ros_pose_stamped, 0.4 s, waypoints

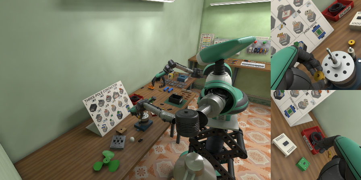R 494 -170 1007, 0 0 -100, 94 34 0, 88, tips 15 -5 125, 24 98 125, 7 98 126, -10 40 66, -21 39 59. L 508 233 917, -4 -18 -98, -88 47 -5, 16, tips 16 -31 123, 25 -62 126, 6 -61 125, -10 -43 56, -22 -41 51. Base. Camera 112 1028 1578, 42 -79 -44, -89 -45 -4
right_pose: {position: {x: 0.4938, y: -0.1700, z: 1.0072}, orientation: {x: 0.574, y: 0.819, z: 0.000, w: 0.003}}
right_gripper: {position: 0.0879}
right_thumb: {thumb_x: 0.0152, thumb_y: -0.0045, thumb_z: 0.1248}
right_index: {index_x: 0.0236, index_y: 0.0985, index_z: 0.1253}
right_middle: {middle_x: 0.0067, middle_y: 0.0982, middle_z: 0.1256}
right_ring: {ring_x: -0.0097, ring_y: 0.0400, ring_z: 0.0660}
right_little: {little_x: -0.0214, little_y: 0.0392, little_z: 0.0594}
left_pose: {position: {x: 0.5078, y: 0.2331, z: 0.9171}, orientation: {x: 0.512, y: -0.854, z: 0.067, w: 0.063}}
left_gripper: {position: 0.0158}
left_thumb: {thumb_x: 0.0163, thumb_y: -0.0305, thumb_z: 0.1231}
left_index: {index_x: 0.0248, index_y: -0.0619, index_z: 0.1261}
left_middle: {middle_x: 0.0064, middle_y: -0.0607, middle_z: 0.1253}
left_ring: {ring_x: -0.0101, ring_y: -0.0434, ring_z: 0.0556}
left_little: {little_x: -0.0217, little_y: -0.0415, little_z: 0.0509}
base: {forward: 0.0000, left: 0.0000, turn_left: 0.000}

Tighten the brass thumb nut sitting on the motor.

right_pose: {position: {x: 0.4931, y: -0.1698, z: 1.0077}, orientation: {x: 0.574, y: 0.819, z: 0.001, w: 0.003}}
right_gripper: {position: 0.0882}
right_thumb: {thumb_x: 0.0148, thumb_y: -0.0054, thumb_z: 0.1249}
right_middle: {middle_x: 0.0067, middle_y: 0.0980, middle_z: 0.1256}
right_ring: {ring_x: -0.0098, ring_y: 0.0401, ring_z: 0.0662}
right_little: {little_x: -0.0209, little_y: 0.0395, little_z: 0.0586}
left_pose: {position: {x: 0.5080, y: 0.2334, z: 0.9184}, orientation: {x: 0.202, y: -0.974, z: 0.089, w: 0.038}}
left_gripper: {position: 0.0007}
left_thumb: {thumb_x: 0.0153, thumb_y: -0.0384, thumb_z: 0.1212}
left_index: {index_x: 0.0221, index_y: -0.0501, index_z: 0.1220}
left_middle: {middle_x: 0.0063, middle_y: -0.0547, middle_z: 0.1229}
left_ring: {ring_x: -0.0105, ring_y: -0.0429, ring_z: 0.0557}
left_little: {little_x: -0.0210, little_y: -0.0408, little_z: 0.0516}
